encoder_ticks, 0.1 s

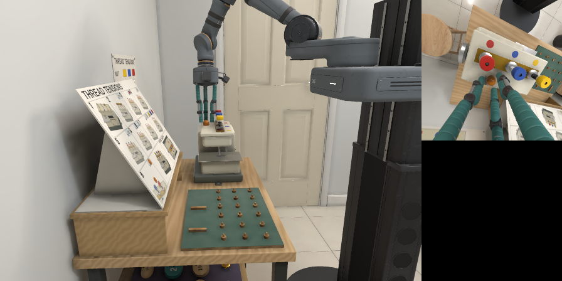R joints 45 -16 44 107 5 39 -116, 494 -246 208, 2 16 -99, -89 45 6, 34. Torso joints 867. Base. Camera 499 831 413, -2 -96 -26, -100 3 -2
2562,1871,2548,3270,2110,2489,727,34,867,0,0,2048

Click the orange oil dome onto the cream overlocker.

2555,1870,2474,3284,2072,2554,741,34,867,0,0,2048
